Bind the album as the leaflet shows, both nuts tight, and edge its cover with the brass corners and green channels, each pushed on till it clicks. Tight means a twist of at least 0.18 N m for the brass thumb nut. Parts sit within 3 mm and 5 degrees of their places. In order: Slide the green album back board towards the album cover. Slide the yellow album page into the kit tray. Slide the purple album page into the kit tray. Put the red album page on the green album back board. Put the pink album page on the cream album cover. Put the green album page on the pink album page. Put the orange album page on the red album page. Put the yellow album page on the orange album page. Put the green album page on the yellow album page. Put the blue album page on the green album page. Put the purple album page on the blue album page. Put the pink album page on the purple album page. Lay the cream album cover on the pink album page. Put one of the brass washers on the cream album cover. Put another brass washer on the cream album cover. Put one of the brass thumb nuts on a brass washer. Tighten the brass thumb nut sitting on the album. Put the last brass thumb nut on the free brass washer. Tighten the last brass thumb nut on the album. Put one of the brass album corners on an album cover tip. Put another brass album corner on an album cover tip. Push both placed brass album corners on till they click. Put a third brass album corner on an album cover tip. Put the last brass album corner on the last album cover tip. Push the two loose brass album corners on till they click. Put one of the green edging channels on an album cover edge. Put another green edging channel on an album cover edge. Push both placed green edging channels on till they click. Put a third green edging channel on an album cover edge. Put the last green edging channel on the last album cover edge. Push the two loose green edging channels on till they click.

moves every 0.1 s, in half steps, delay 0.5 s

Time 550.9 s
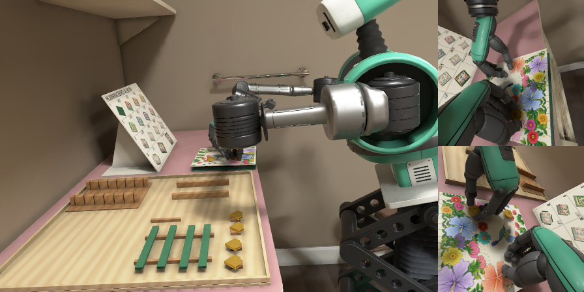C515 R500584570499600500426499433009t515535625i521560626m504560625r487560622l472562609e599544599 L510585540500600500539500408011t518468623i523436626m504448624r488447622l473445609e507535432

Rt499494501
L501502504500508500500
L500502506500520500500
L500502506499528497500t498463482
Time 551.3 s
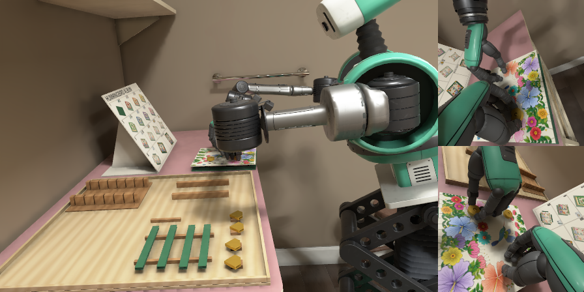C515 R500584570499600500426500433009t515535625i521560626m504560625r487560622l472562609e599544599 L510585540500600500527500404011t518468623i523436626m504448624r488447622l473445609e507536431

L500502506499530497500
L502502507500524500500e501498504
hold
hold
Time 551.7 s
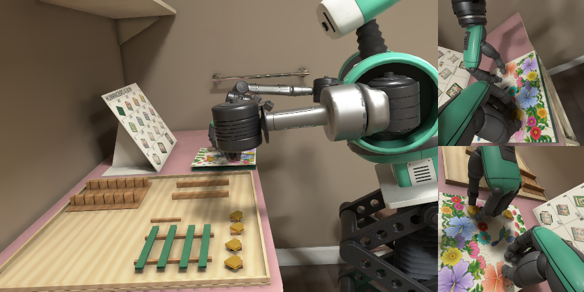C515 R500584570499600500426499433010t515534624i521559625m504560625r487560622l472562609e599544599 L510585540500600500521500402011t518468623i521436626m504448624r488447622l473445609e507536431

L503502505
Ri500507501
L501502504501510498500
L500504506501520498500t498465483i499534484m501500500
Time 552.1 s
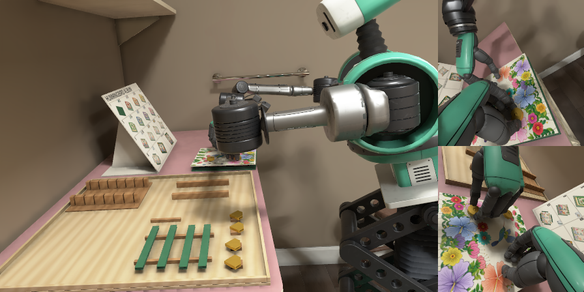C515 R500584570499600500426499433010t515534624i521559625m504560625r487560622l472562609e599544599 L510585540500600500507500400010t517468623i520436627m504449624r488447622l473445609e507536431

L501508504499528497500t506468483i499531488m501509496r500503500l500502500
L503508505499530497500m501509495r500504500l500504500
L503510505500526500500
L505510504t504467481
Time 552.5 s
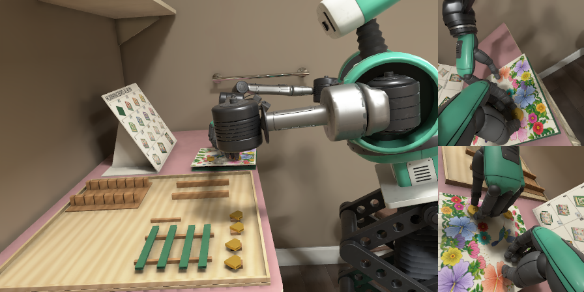C515 R500584570499600500426499433010t515535624i521560625m504560625r487560622l472562609e599544599 L510584541500600500505500400002t514460621i520436626m504450624r488447622l473445609e507536431

L505510504499506497500
Ri500505502
hold
L497502503500500500500
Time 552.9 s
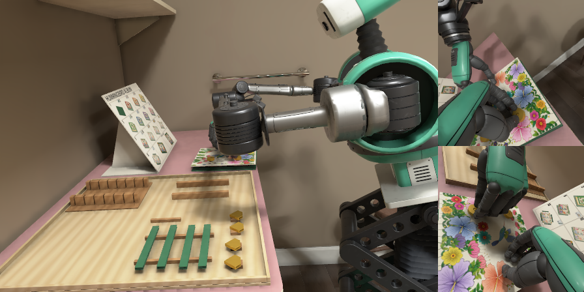C515 R500584570499600500426500433010t515535624i521560625m504560625r487560622l472562609e599544599 L509584541500600501487500401001t517460622i521436627m506451624r488451622l473449609e507538433

hold
Rt500494502i501506502 L497504503t503465480i498533486m499506498r500502500l500502500
Lt503471483
Lt503480488
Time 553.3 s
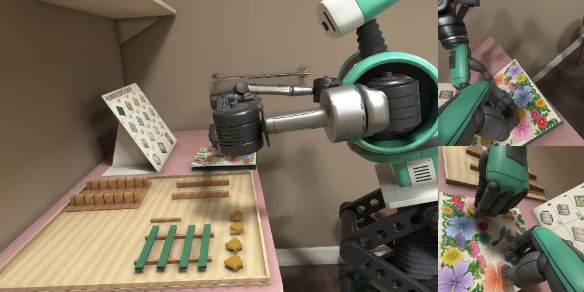C515 R500584570499600500426500433010t515534624i521560625m504560625r487560622l472562609e599544599 L509584541500600501485501401001t518460622i521436627m506452623r488451622l473449609e507538433

Ri500505502 Lt503481488m500501500
hold
Lt502484489i498524489m500499501r499499500l499499501
Lt500499497i499511495m499490503r499492501l499493501
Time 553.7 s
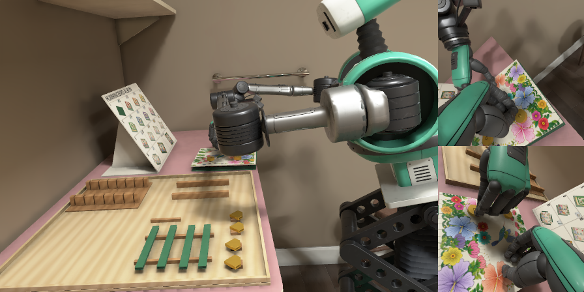C515 R500584570499600500426499433010t515535624i521560625m504560625r487560622l472562609e599544599 L509583541499600502486501401000t517447617i521443626m505459620r488452622l473450609e507538433

Lt498522505i500493500m498477506r499483502l498480501
Ri500506501 Lt498533506i501486501m498471506r499477500l500478500
Li501483501m499481503r501481500l501485499
Lt499516502i501483501m501488500r501490499l501492499
Rt499493501 Li500493499r501497499l501496499
Lt500501501i500500499
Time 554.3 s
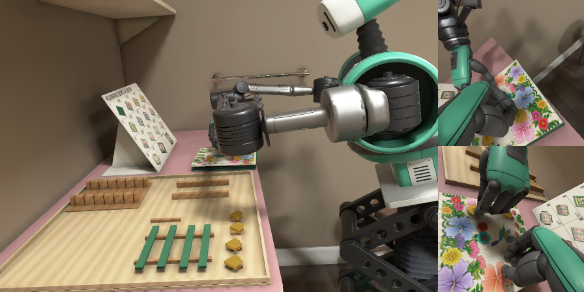C515 R500584570499600500426499433010t515534625i521559626m504560625r487560622l472562609e599544599 L509583541499600502486501401000t517448617i521442626m504456621r487449622l472447610e507538433

Li500503500
Li500503500
Lt501499501
hold
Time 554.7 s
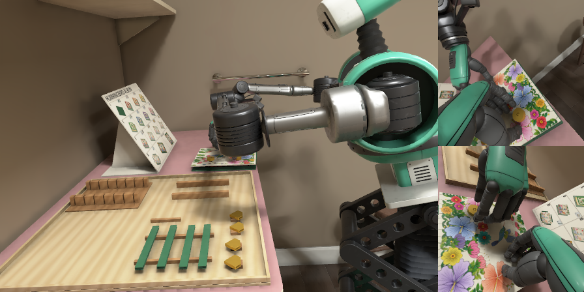C515 R500584570499600500426499433010t515535625i521560626m504560625r487560622l472562609e599544599 L509584541500600501485501401036t514479623i522425626m503430626r488428622l472428609e507538433

hold
Lt500499500
hold
R503532505 L499500504
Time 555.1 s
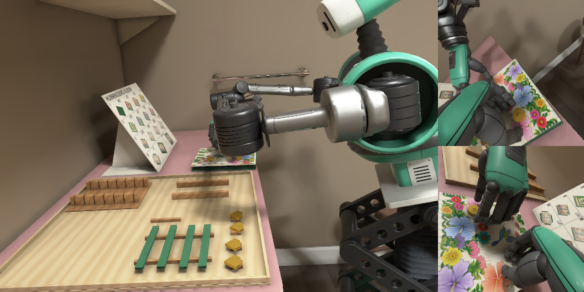C515 R500584570499600500426499433010t515534624i521559625m504560625r487560622l472562609e599544599 L509584541500600501485501401037t514479624i522427626m504428625r488428621l473426609e507538433

R503518505 L503490503499502497500
R503500505 L504480501
R503484505 L502474501
R499474502t500499500i500504501 L502474501
R501480498t501504499i500498499 L502484501
Rt501505499i500495499
Rt500504499
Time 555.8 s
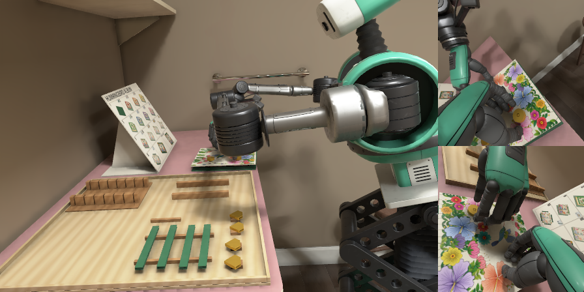C515 R500584570500600500426500433012t515533625i521560626m504560625r487560622l472562609e599544599 L510582541501600500485500401035t515478625i522428626m504428625r488428621l473426609e507538433

hold
hold
Rt500501500
R500502500 L503500497
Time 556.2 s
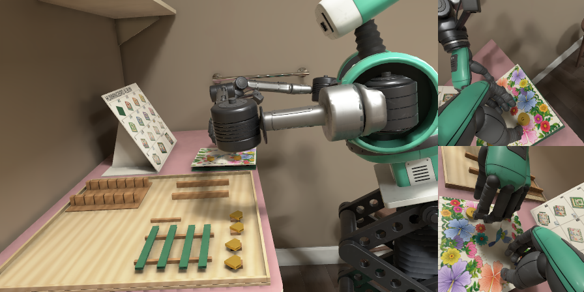C515 R501580571500600500426500433016t515531625i521563626m504560625r487560622l472562609e599543599 L510578541501600500485500401035t515478625i522428626m504428625r488428621l473426609e507536433

R500504500 L504500495
hold
hold
hold
Li499500500
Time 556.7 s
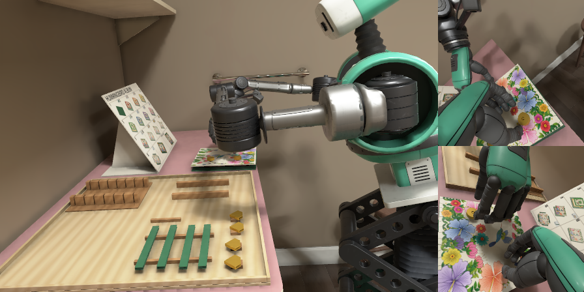C515 R501581571500600500426500433011t515534624i521560626m504560625r487560622l472562609e599543599 L510578541501600500485500401035t515478625i522428626m504428625r488428621l473426609e507536433

Lt500506501i499493501m500508496r500503499
Lt500518501i497481501m501519482r501517490l502511498
Lt500528500i495473500m502527464r502531469l505527486
Lt500528498i495475497m502519456r502528452l507535464
Lr502513462l504523456
Lm501502488r501501477l501507467
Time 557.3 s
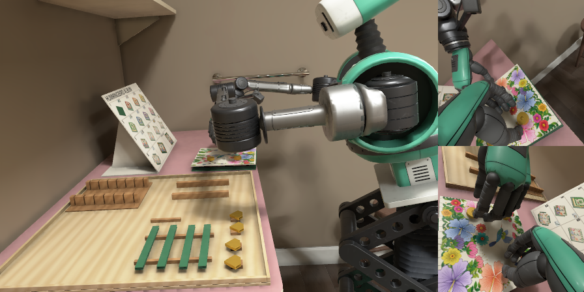C515 R501581571500600500426500433010t515534624i521560626m504560625r487560622l472562609e599543599 L510578541501600500485500401036t515479625i521426626m504430625r488428621l473426609e507536432

Lm500500496r500499492
Lr500500495l500499496
Rt500499500i500501500
Rt500492502i500510502m500495496r500498498 Lm500500499
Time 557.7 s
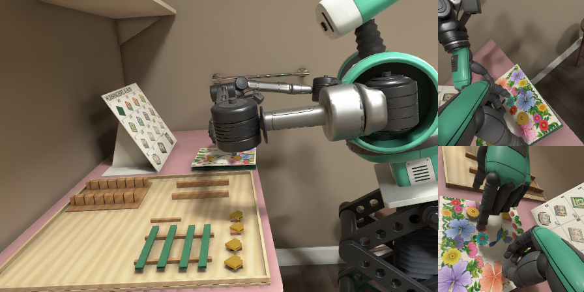C515 R501581571500600500426500433010t515534624i521560626m504560625r487560622l472562609e599543599 L510578541501600500485500401068t515510624i516396624m506456579r490461575l479462575e507536432

Rt500476503i498527503m501484480r502486487l503492496
Rt500463500i496538499m502482462r503478467l507478480
Rt500463497i495534496m502492459r502483453l507476463
Ri496520495m501499473r501496463l503488460
Rt500488497m500501488r500504481l500498474
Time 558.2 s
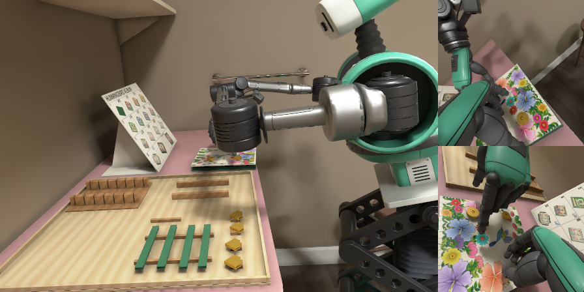C515 R501581571500600500426500433011t515534624i521560626m504560625r487560622l472562609e599543599 L510578541501600500485500401071t515512623i515395624m506456575r490460566l479461560e507536432

Rm500500495r500501494l500501489
Rr500500498l500499496
Rr500500498l500500498 L498490487501500496500t500491501i500504501
Rr500500498l500500498 L490466453506502489500t500486501i500510501
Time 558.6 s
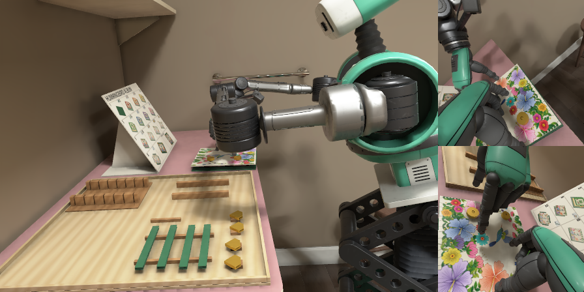C515 R501581571500600500426500433053t515500626i518595627m506542588r490537589l479540589e599543599 L510578541501600500485500401071t515512623i515395624m506456574r490460566l479461560e507536432

Rr500500498 L482446423512504483500t500485501i500511501
Rl500501499 L478440409513504479500t500488500i500513500e504504409
Rl500501499 L479444405512504481500t500487500i500513500e509502411
R500500500 L479448405511504485500t500486500i500513500e515504412
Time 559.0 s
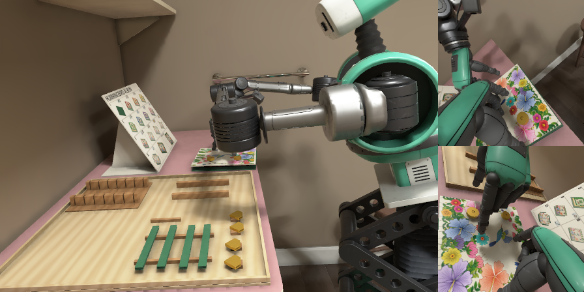C515 R501581571500600500426500433071t515488623i516606624m506543575r490540569l479538562e599543599 L510578541501600500484500401071t515512623i515395624m506456574r490460566l479461560e507536431

L480454404511502487500t500494500i500512500e518506416
L481456402509502490500t500496500i500505500e524504417
L481464400509502492500t500498500i500504500e530504419
L484468397508502494500e536500419
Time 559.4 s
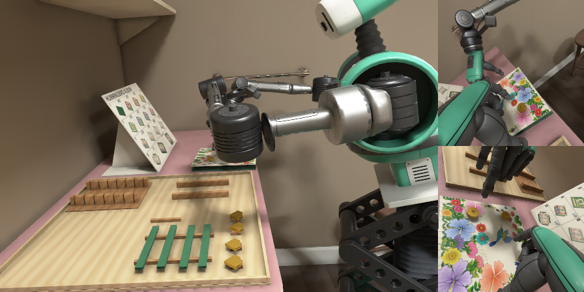C515 R501581571500600500426500433071t515488623i516606624m506543575r490540567l479539560e599543599 L507567525513599508483510402046t515494624i515410625m506456574r490460566l479461560e507537413

L487478395505502497500t500499500i500503500l500500499e542498421
L489484394504502501500t501490499i501512499m500500498r500499498l500500498e547496425
L492492393503504503500t500499500i500501500m501500500r499500500l501500500e550494428
L496500394501506504500i499497500m500500501e553492433
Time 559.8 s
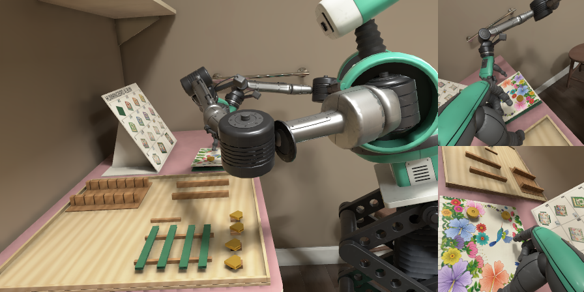C515 R500581571500600500426500433071t515488623i516606624m506543575r490540567l478539560e599543599 L502558505521596516483519403030t515485624i515422625m506456574r490460566l479461560e512538395

L498508394498506506500m500500501r500500501l500500501e555490440
L499514395498508508500e560486441
L503524396495510509500
L505532399494512511500
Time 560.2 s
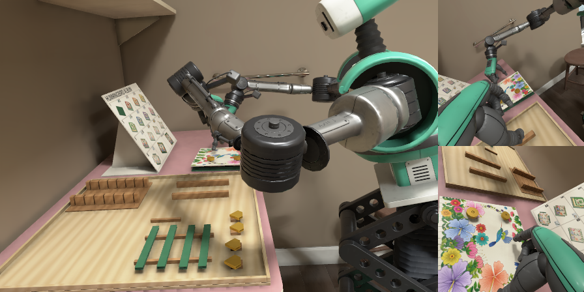C515 R500581571500600500426500433071t515488623i516606624m506543575r490540567l478539560e599543599 L499553483522596520482524405021t515479624i516430625m506456573r490460565l478461559e522537378

L505540403492516512500
L507546406492518512500
L509552411490522512500
L511560413488526511500
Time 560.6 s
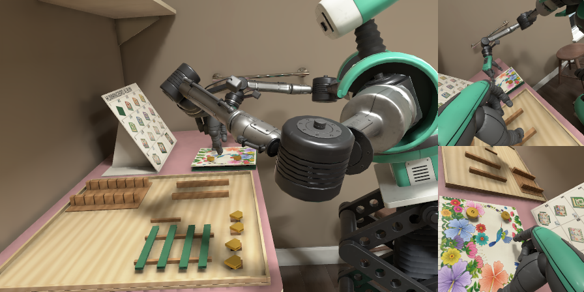C515 R500581571500600500426500433071t515488623i516606624m506543575r490540567l478539560e599543599 L498555460517597519476523406027t515482624i515424625m506457574r490460566l478461560e535534365

L509564417488528513500
L510566421488530511500
L510558434491528510500
L505532464494516505500
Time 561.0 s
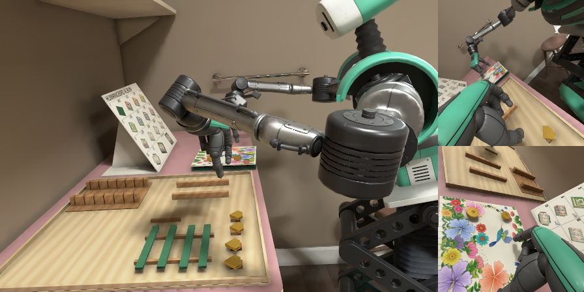C515 R500581571500600500426500433071t515488623i516606624m506543575r490540567l478539560e599543599 L499564439510599513464516408027t515482624i515424625m506457574r490460566l478461560e546531358

L501508490
hold
hold
hold
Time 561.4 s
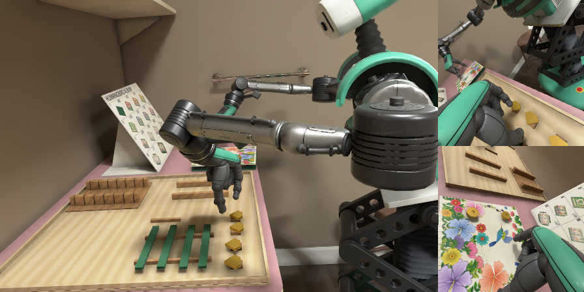C515 R501581571500600500426500433071t515488623i516606624m506543575r490540567l478539560e599543599 L501577424504600505447507416027t515482624i515424625m506457574r490460566l478461560e551529356

hold
L500498500
L499496502
hold
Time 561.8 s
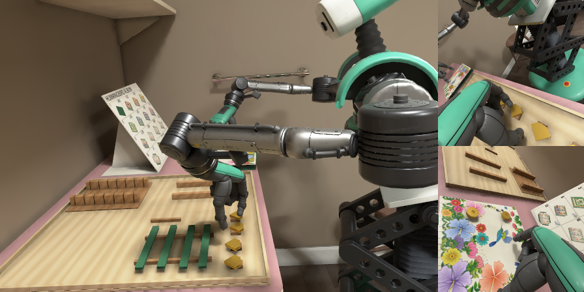C515 R500581571500600500426500433071t515488623i516606624m506543575r490540567l478539560e599543599 L501581419502600503441504420027t515482624i515424625m506457574r490460566l478461560e552528355

hold
hold
L500510475499496502500
L500520452499492502500
L501526450500492500500
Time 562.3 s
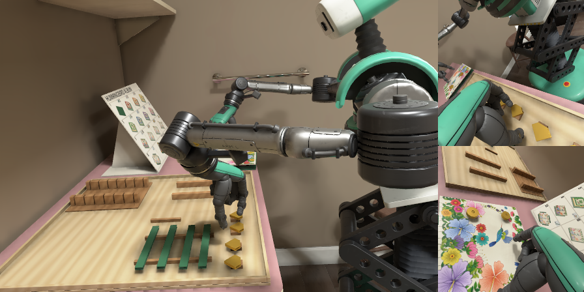C515 R500581571500600500426500433071t515488623i516606624m506543575r490540567l478539560e599543599 L501580419502600503441504420027t515482624i515424625m506457574r490460566l478461560e552528355

L501528465
L500526481500498500500
L500522494
L500514500
L502510501
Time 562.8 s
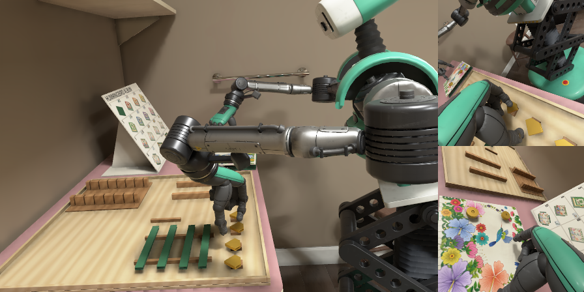C515 R500581571500600500426500433071t515488623i516606624m506543575r490540567l478539560e599543599 L501583414502600502443503418027t515482624i515424625m506457574r490460566l478461560e555526354

hold
hold
hold
hold
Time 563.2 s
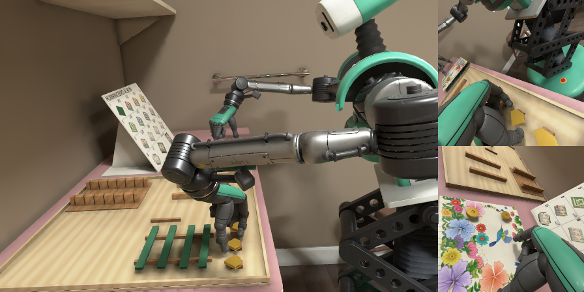C515 R500581571500600500426500433071t515488623i516606624m506543575r490540567l478539560e599543599 L501589409502600503445503417027t515482624i515424625m506457574r490460566l478461560e557525354

L500502500
hold
hold
hold
L500500500
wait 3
L500502500
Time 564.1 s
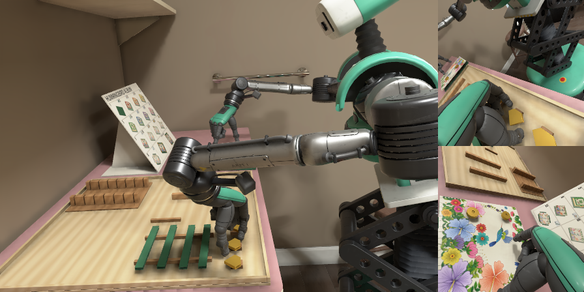C515 R501581571500600500426500433071t515488623i516606624m506543575r490540567l478539560e599543599 L501589409501600502445503417027t515482624i515424625m506457574r490460566l478461560e557525354

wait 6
L499500502503506499500
L501498504503512499500
hold
hold
hold
Lt500497500i500503500
Lt500494500i500505500
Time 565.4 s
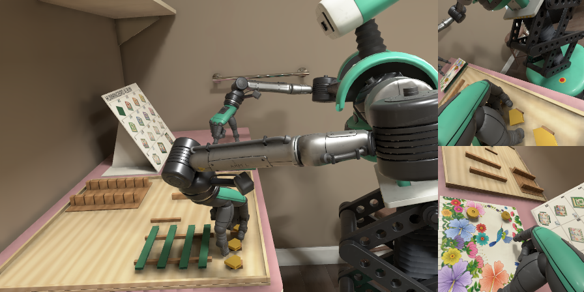C515 R501581571500600500426500433071t515488623i516606624m506543575r490540567l478539560e599543599 L501589410502600503441504419027t515482624i515424625m506457574r490460566l478461560e556526354

hold
Lt500495500i500505500
Lt500496500i500505500
Lt500496500
Lt500496500i500505500
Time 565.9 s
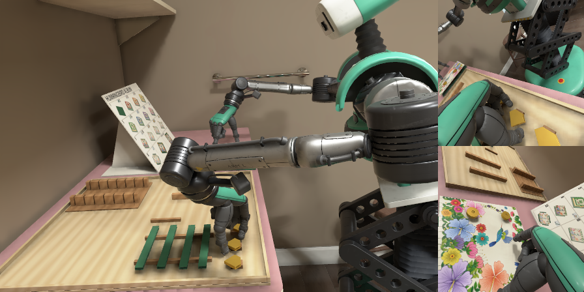C515 R500581571500600500426500433071t515488623i516606624m506543575r490540567l478539560e599543599 L501589410502600503440504420023t515480624i515426625m506457574r490460566l478461560e555526354

Lt500496500i500505500
Lt499500500i500501500
L500500500t500491498i501509498m500500499r500500499l501500499
Lt502481494i503518494m500500497r500500497l501500497
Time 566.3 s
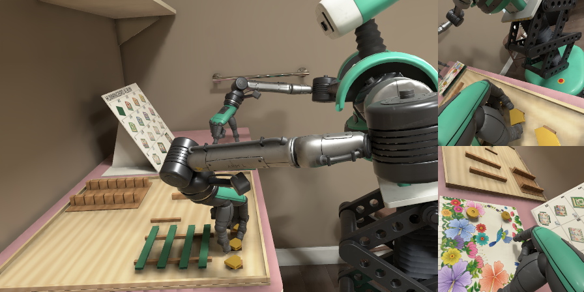C515 R501581571500600500426500433071t515488623i516606624m506543575r490540567l478539560e599543599 L501589410502600503440504420016t515475624i515431625m506457574r490460566l478461560e555526354

Lt503474491i504524491
Lm500500497r500500497l501500497
Lt503474491i504524491m500500497r500500497l501500497
Lm500500497
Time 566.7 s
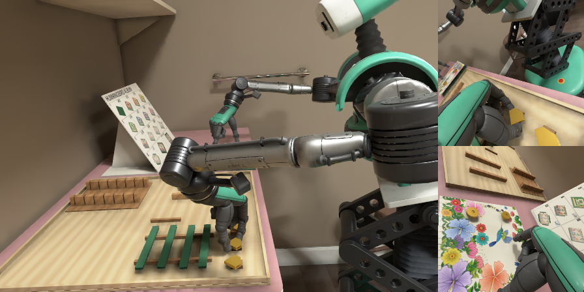C515 R501581571500600500426500433071t515488623i516606624m506543575r490540567l478539560e599543599 L501589410502600503440504420013t515473625i515434626m506457574r490460566l479461560e555526354

Lm500500497r500500497l500500498
Lt503475491m500500497r500500497l500500498
L500496500
L500480500t504475491m500500497r500499497l500499498
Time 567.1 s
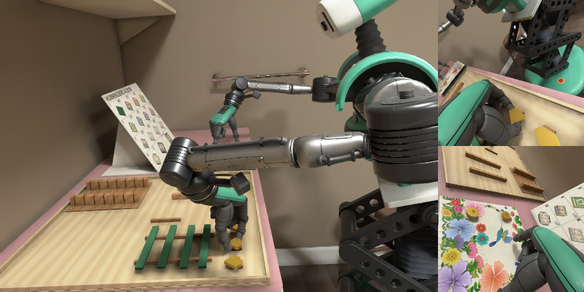C515 R500581571500600500426500433071t515488623i516606624m506543575r490540567l478539560e599543599 L501589410502600503440504420010t515471624i516435625m506456570r490460562l479461556e555526354

L500462506
L492456533500496500500
L482460564500490500500m500499498r499499499l500499499
L475474586500484500500
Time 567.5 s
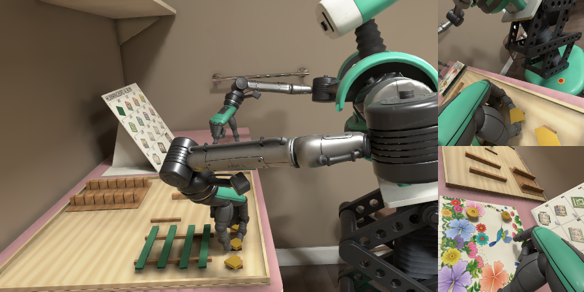C515 R500581571500600500426500433071t515488623i516606624m506543575r490540567l478539560e599543599 L501589410502600503440504420010t515471624i518435625m506456566r490460559l479461553e555526354

L471486598500482500500
L470492602500482500500t505475491r500498499l500499499
L470492602502482501500
L470492602502482501500
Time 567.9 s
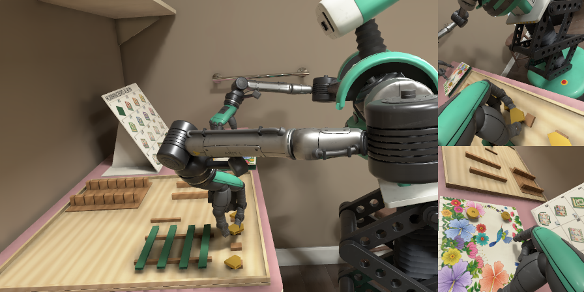C515 R501581571500600500426500433071t515488623i516606624m506543575r490540567l478539560e599543599 L499581417502600503443504418010t515471624i518435625m506456564r490459557l479460552e552528355

L470492602502482501500e442524545
L470496602502482501500e442522551
L470496602501482503500
L470498602501482503500
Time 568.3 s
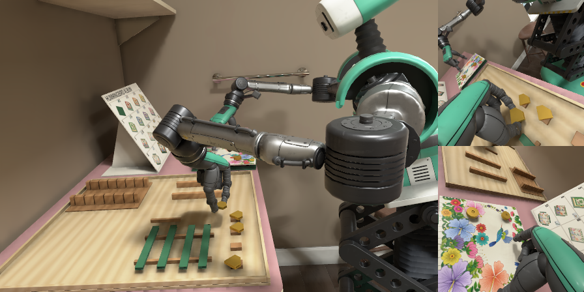C515 R500581571500600500426501433071t515488623i516606624m506543575r490540567l478539560e599543599 L494579436502600503453504412011t516471624i518435625m506455563r490458556l478458551e543534360

L468498601501480503500
L468500601502480501500
L470500602502482501500
L469500604501482503500e458500575
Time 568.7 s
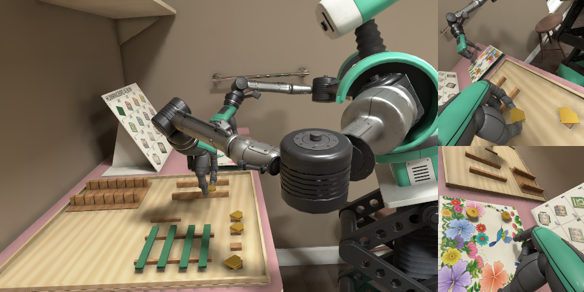C515 R500581571500600500426501433071t515488623i516606624m506543575r490540567l478539560e599543599 L488578458502600504465504407011t517471624i518435625m506455563r490457556l478458550e531540370

L469502604501482503500
L468502603501482503500t504475491i501524491
L468504601502482501500
L468504601501480503500
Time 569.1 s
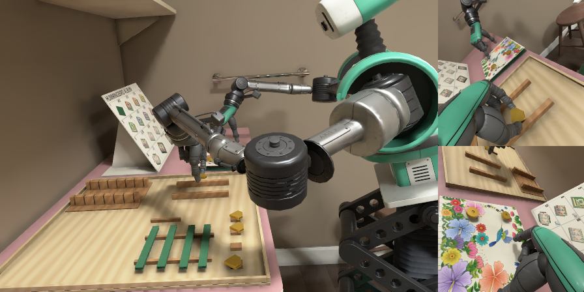C515 R500581571500600500426501433071t515488623i516606624m506543575r490540567l478539560e599543599 L481577482502600504479505402011t517471624i518435625m506455563r490457556l478458550e517545388

L468504601501480503500
L468504603499482502500e489484595
L469510597499482502500e493484594
L478528571501486503500e502498568
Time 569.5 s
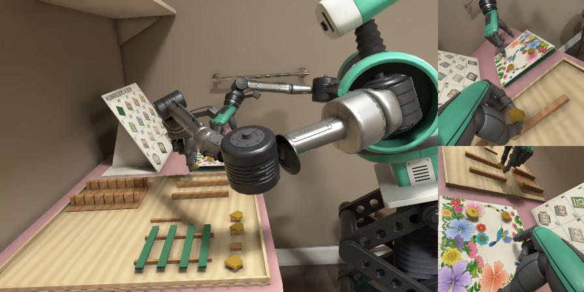C515 R500581571500600500426501433071t515488623i516606624m506543575r490540567l478539560e599543599 L475578505502600504492505400011t519471624i516435625m506455563r490457556l478458550e510545406

L488546538t500475491i504523491
L494536513
L497516501501498503500
Lt499475491
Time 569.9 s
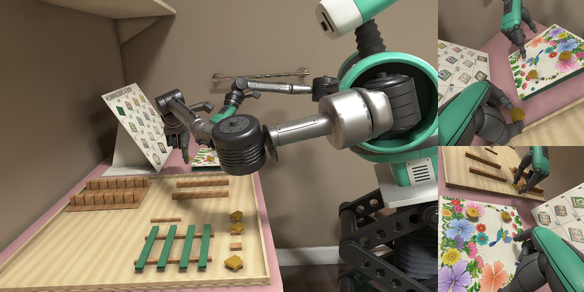C515 R500581571500600500426501433071t515488623i516606624m506543575r490540567l478539560e599543599 L469579526501600504506504400010t520471624i515435625m506455563r490457556l478458550e507542427

hold
L500500500500502500500
L499504502500514500500
L501506503499528502500
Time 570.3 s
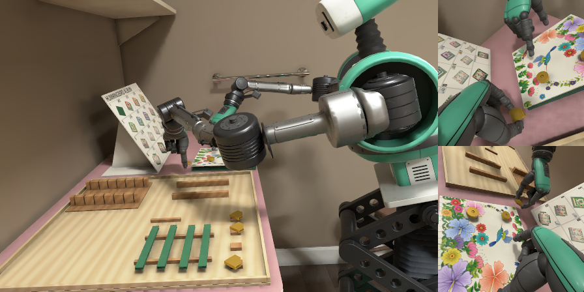C515 R500581571500600500426500433071t515488623i516606624m506543575r490540567l478539560e599543599 L467586532500600505509505400010t520471624i516435625m506455563r490457556l478458550e508545432

L503508503499534502500t499476491i504524491
L503508505498534499500
L505506506498522499500
L506502506500510500500
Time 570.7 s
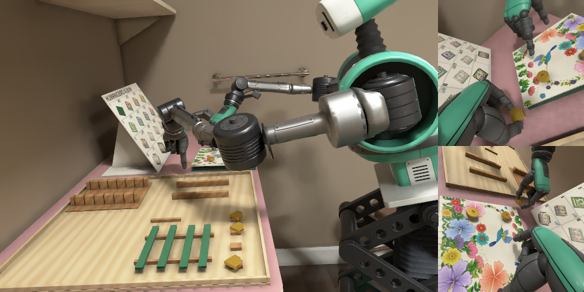C515 R501581571500600500426500433071t515488623i516606624m506543575r490540567l478539560e599543599 L467586532500600505505505400010t519471624i516435625m506455563r490457556l478458550e509545433

L505500504500504500500
L505500504
hold
L504502501
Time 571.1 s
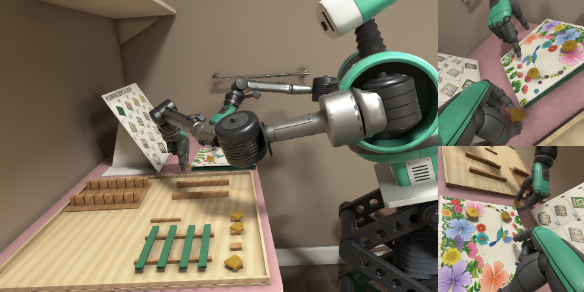C515 R500581571500600500426500433071t515488623i516606624m506543575r490540567l478539560e599543599 L468588533501600504483504402010t516471624i518435625m506455563r490457556l478458550e510545440

L502504501t504476491
hold
L502502501
L504502501
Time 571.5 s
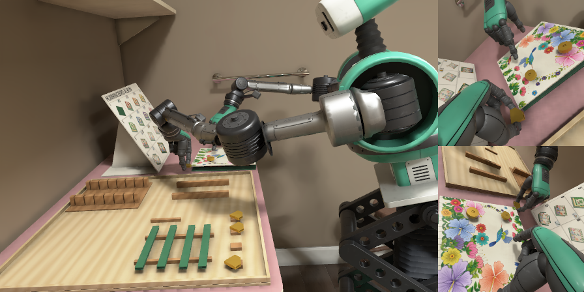C515 R500581571500600500426500433071t515488623i516606624m506543575r490540567l478539560e599543599 L469588533501600504481504402010t515471624i518435625m506455563r490457556l478458550e510545441

L504500501
L505498504t505475491
L508498507
L508500507
